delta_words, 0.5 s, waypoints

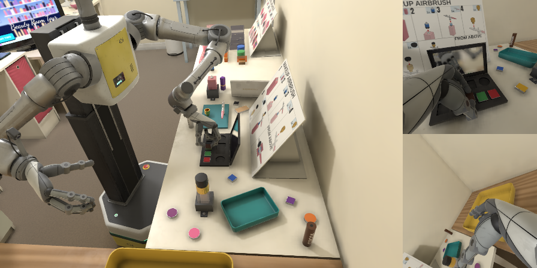R -334 494 449, 91 30 28, 24 17 -95, 104, tips 9 -10 133, 25 112 135, 7 113 135, -11 113 131. L -50 755 828, -2 87 -50, -100 1 5, 9, tips 17 -33 122, 18 -68 123, 7 -47 72, -11 -45 64. Base. Camera 778, -7 64 77, 99 10 0

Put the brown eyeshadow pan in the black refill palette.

R right 0 L left 1 down 3 away 1 tipaway 0 close 9t500496499i500503499m500500501r500500501 B500500500
